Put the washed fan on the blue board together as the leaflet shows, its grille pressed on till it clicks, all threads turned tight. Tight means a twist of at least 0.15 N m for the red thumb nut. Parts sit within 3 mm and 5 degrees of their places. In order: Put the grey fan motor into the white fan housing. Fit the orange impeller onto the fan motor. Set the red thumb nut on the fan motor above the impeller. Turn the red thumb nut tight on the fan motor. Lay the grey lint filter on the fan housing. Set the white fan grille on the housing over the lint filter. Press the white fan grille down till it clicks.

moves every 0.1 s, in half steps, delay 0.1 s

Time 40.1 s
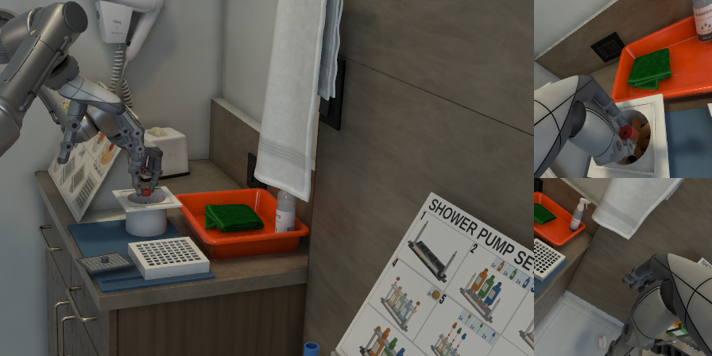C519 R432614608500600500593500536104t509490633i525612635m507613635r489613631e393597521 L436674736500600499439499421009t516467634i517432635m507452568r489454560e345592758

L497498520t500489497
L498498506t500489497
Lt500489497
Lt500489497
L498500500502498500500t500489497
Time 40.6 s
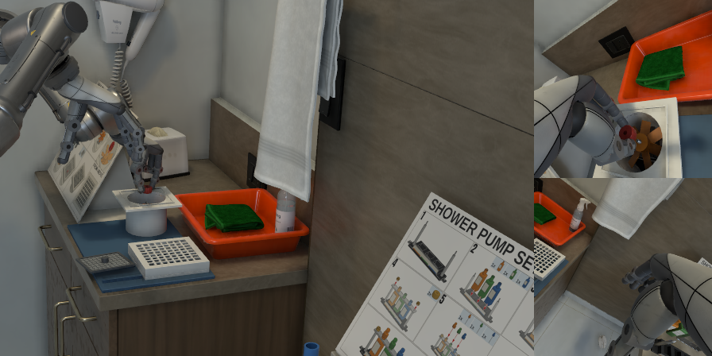C519 R432614608500600500593500536104t509490633i525612635m507613635r489613631e393597521 L436674740500600499443499418009t516467634i517432635m507452568r489454560e345593758

L498506500502498502500t500489497
L496514498504500506500t500489497
L496520498t500489497
L498520500502500502500t500489497e513508487
L498516502t500489497e509506490
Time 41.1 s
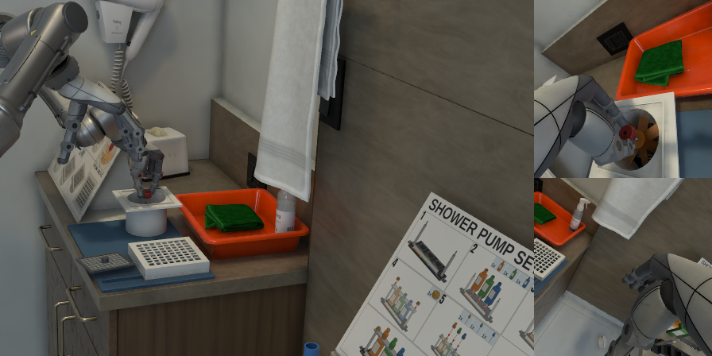C519 R432614608500600500593500536104t509490633i525612635m507613635r489613631e393597521 L436678739497600502443499417009t516467634i517432635m507452568r489454560e347594756

L496510502t500489497e506512494
L496506500t500489497e504510496
L498504500t500489497
L498506500t499489497
L498504500t499489497
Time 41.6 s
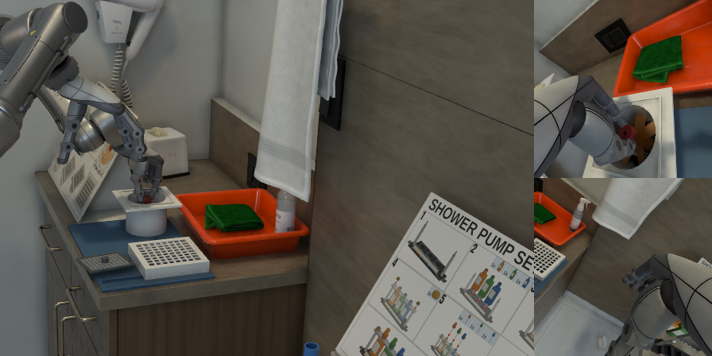C519 R432614608500600500593500536104t509490633i525612635m507613635r489613631e393598521 L436681740497600502444500417009t516467634i517432635m507452568r489454560e348595755

Lt499489497
Lt499489497
Lt499489497
Lt499489497
L498498502t500486496i502514495
L498502502t500479493i503521492
L496506502500502502500t500480494i503520493
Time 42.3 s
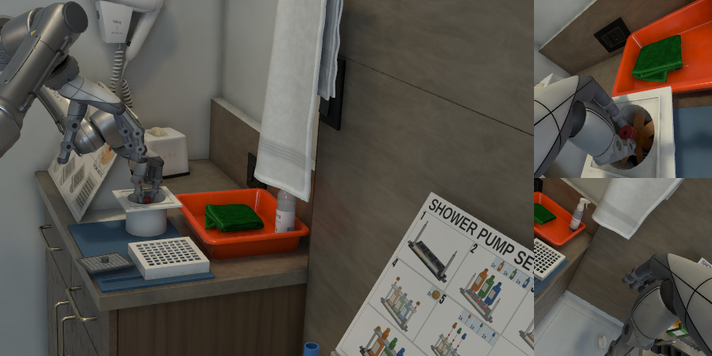C519 R432614608500600500593500536104t509490633i525612635m507613635r489613631e393598521 L436681740497600502444500417009t516467634i517432635m507452568r489454560e348596755

L496504502500516502500t500481494i503518494
L498500502500532502500t500482495i503517495
L496500502498546502500t500484495i503515495
L496500502496558500500t499485496i502514496e468492530
L496500502496562500500t499487496i501513496
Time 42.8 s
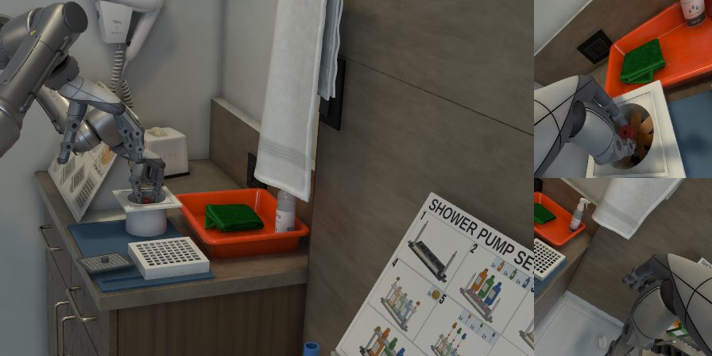C519 R432614608500600500593500536104t509490633i525612635m507613635r489613631e393598521 L436682740495600502424498435009t516467634i517432635m507452568r489454560e345596759

L496500500496564502500t499491498i501509498
L498500502496560502500t500497499i501503499
L496500502496550500500t500501500i501500500
L496502502496518494500i501499500
L496502502495480490500e498518504
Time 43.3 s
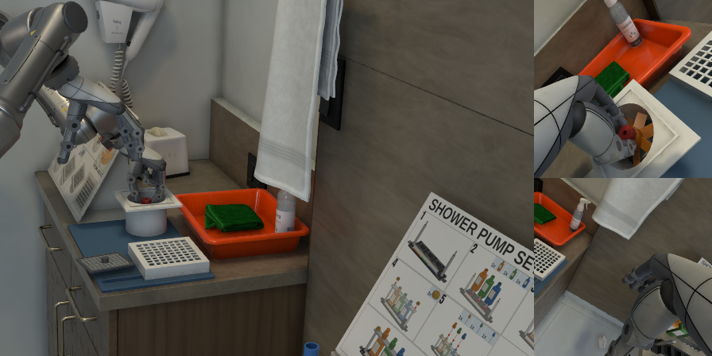C519 R432614609500600500593500536104t509490633i525612635m507613635r489613631e393598521 L436682740496600502402497480011t515468634i517431635m507452568r489454560e337594765

L496500502496444494500t500501500i500499500
L498498500498420498500t500503500i500497500
L496500498500408500500e551522457
L498498498502406500500
L500496500502406500500t500502500m500501505r500502504e562520437
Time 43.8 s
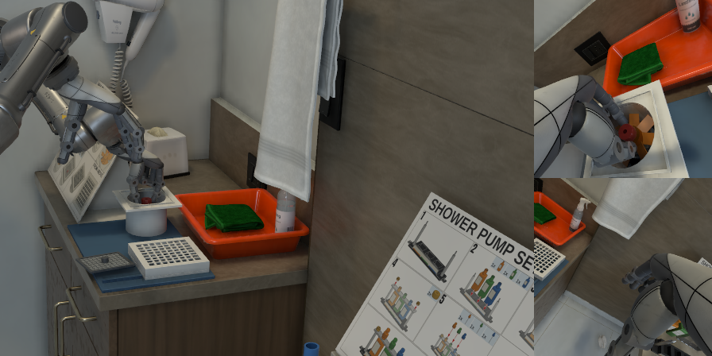C519 R432614609500600500593500536104t509490633i525612635m507613635r489613631e393597520 L436683740500600499431499427015t515471634i517427635m507452568r489454560e341598762

L498496500502404500500i499499500m500501506r500503507
L498496498502404500500m500500506r500502509e562526423
L496498498502406502500m500500507
L498496500502406502500m500500503r500500504
L498496500502408502500t500499500i499501500m500501505r500500503e556532403
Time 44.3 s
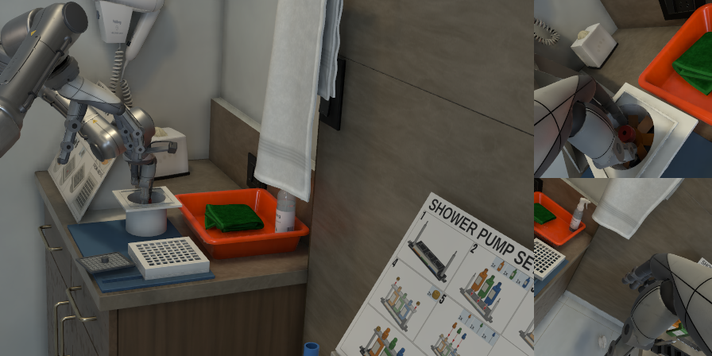C519 R432614608500600500593500536104t509490633i525612635m507613635r489613631e393598521 L436682740501600499511499401017t515473634i517426635m507453576r489456569e356604745

L494498498502424502500t501496500i500504500
L494496498502446500500r500500501
L494500500500488500500t501496500i500504500
L496498502500532500500t500494499i500506499r500500499
L496498502500572500500t501485496i502516495m500500497r500500497
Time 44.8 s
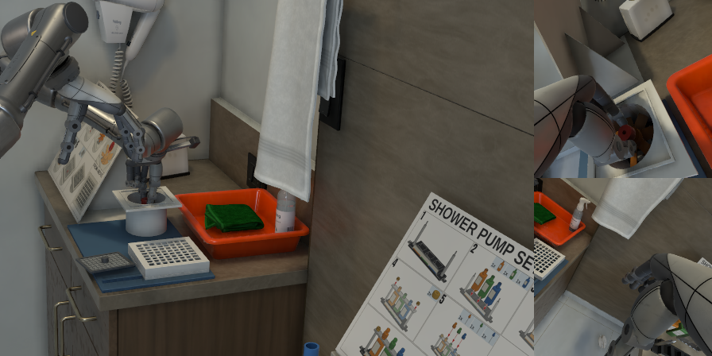C519 R432614608499600500593500536104t509490633i525612635m507613635r489613631e393597521 L436682740500600500546500411011t515468634i516430635m507454580r489456571e362608734

L496498502500596500500t502475491i504525490e458468578
L496498502500608500500t502477491i504523491m500500496r500500497
L496498500500612500500t502477492i504522492m500500497r500500497e441470581
L496498500498612500500t502478493m500500497r500500497
L496498502498612500500t502479493i504521492m500500497r500500497e434480572
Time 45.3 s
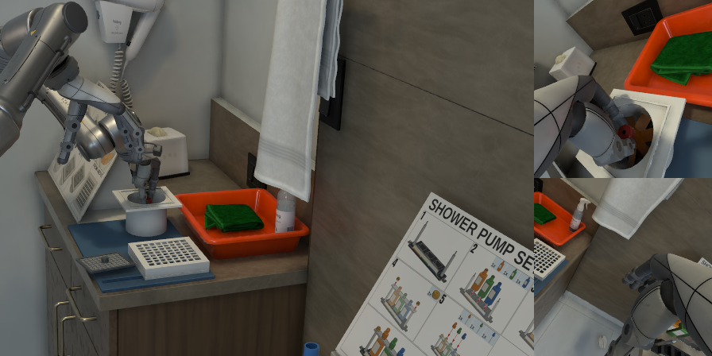C519 R432614608500600501593500536104t509490633i525612635m507613635r489613631e393597520 L436683739499600501462500407008t516466633i517432635m507453575r489456567e352601751

L496498502498612498500t501480493i503520493m500500497r500499497
L496498502498608498500t501486496i502514496r500500498e441484553
L496498502498588498500t500495499i500505499m500500501r500500501
L498496502498560498500t500501500i500500499m500500502
L498498502496512500500i500500499
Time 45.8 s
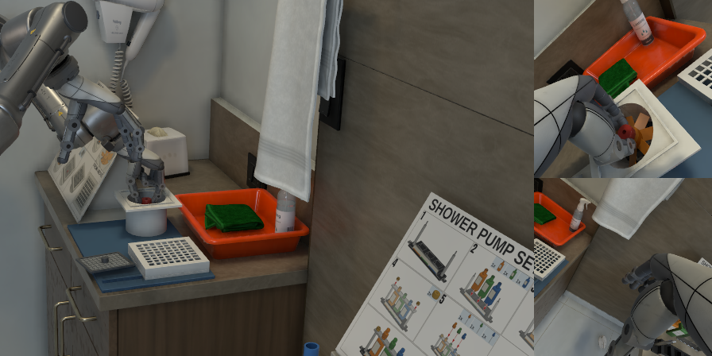C519 R431614609500600500593500536104t509490633i525612635m507613635r489613631e393597520 L436682740500600501404500472009t516467634i517430635m507453573r489456565e336596766

L498498502498466500500t500501500i501500500
L498498500500426500500t500501500e536516472
L500498500500402500500t500503500i500498500
L500496498500392498500e567520440
L500498498502388500500
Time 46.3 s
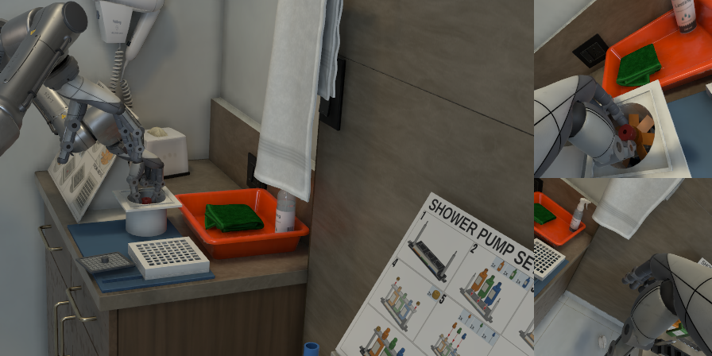C519 R431614609500600500593500536104t509490633i525612635m507613635r489613631e393597521 L436683740500600499430499428013t515470634i517429635m507453574r489456566e341598762

L498496500502388502500t500502500m500500503r500500503e577522414
L498498500502388502500m499500504r500500504
L498496500502388500500i499499500m499500505r500500504
L496498498502396502500m499500502r500500503
L494498498502434502500t500501501i499499501m500499502
